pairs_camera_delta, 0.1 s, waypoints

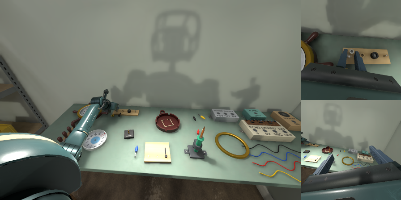R 438 152 112, -1 -49 87, 93 -33 -18, 110. L -252 56 845, 17 21 96, 97 14 -20, 22. Base. Head 28 34. Camera 566, 0 -83 -55

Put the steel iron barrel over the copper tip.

R: position x=+0 y=+1 z=+0 | L: position x=+2 y=+2 z=+12 rotation rx=-0.4 ry=-0.1 rz=+0.0 | base forward=+0 left=+0 turn_left=+0.0 | head pan=-0.6 tilt=+0.0
